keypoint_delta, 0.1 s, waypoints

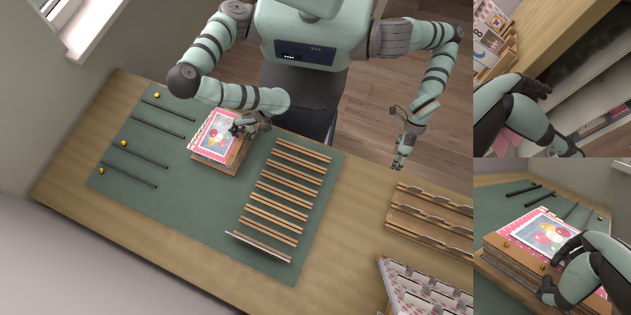R -88 995 471, -16 90 -42, -94 0 35, 8, tips 14 25 90, 15 53 91, 5 37 55. L 455 1112 439, 0 100 1, 27 -1 96, 81, tips 13 10 103, 18 -89 104, 3 -90 105. Base. Camera 1832, -10 92 37, 99 10 0

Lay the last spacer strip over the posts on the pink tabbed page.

R500503501493498500507499495t501503499i501496498m500499500 L499500501501500498501499498 B500501500
